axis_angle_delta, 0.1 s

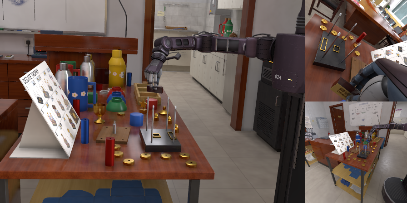R 514 -341 933, 0 0 -100, 77 64 0, 9, tips 12 28 105, 20 49 106, 5 51 105, -8 36 47, -18 35 43. Base. Camera 1244 1039 1245, -45 -86 -23, -89 45 5

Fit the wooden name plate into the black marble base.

position: 0.9 5.3 1.5; rotation: 0.09 0.01 -1.00 8.5; gripper: 0.0; thumb: 0.2 1.7 -0.6; index: -0.1 -0.8 -0.3; middle: 0.0 -0.7 -0.3; ring: 0.0 0.0 0.0; little: 0.0 -0.1 0.1
base: 0.0 0.0 0.0
